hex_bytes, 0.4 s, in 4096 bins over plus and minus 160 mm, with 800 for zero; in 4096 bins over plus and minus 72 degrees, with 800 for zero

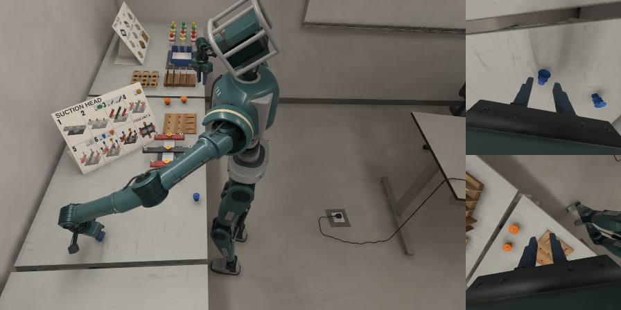R -103 926 1439, -1 100 0, 83 1 -56, 25. L -440 1059 570, 6 97 25, -97 -1 24, 40. Base. Camera 1970, 5 72 69, 100 -7 0

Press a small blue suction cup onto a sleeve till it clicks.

800800800800800800C5080B7FC876802800806A28800800800
